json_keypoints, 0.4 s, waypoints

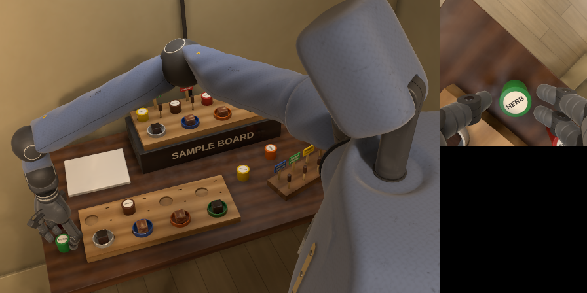R 869 -302 43, 1 0 -100, 96 -28 1, 55, tips 0 -39 177, 15 39 178, -15 38 179. Base. Camera 110 559 1298, 23 -71 -66, -96 -27 -4
{"arm": {"points": [868.7, -301.7, 162.5, 833.2, -291.5, 42.3, 905.6, -312.6, 42.8], "thumb": [0.0, -39.5, 176.8], "index": [15.2, 38.6, 178.1], "middle": [-15.2, 38.2, 178.6]}, "base": [0.0, 0.0, 0.000]}

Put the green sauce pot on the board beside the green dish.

{"arm": {"points": [868.8, -301.4, 157.9, 834.0, -291.3, 37.7, 904.9, -311.9, 38.2], "thumb": [0.0, -37.1, 176.8], "index": [15.2, 36.7, 178.1], "middle": [-15.2, 35.8, 178.6]}}
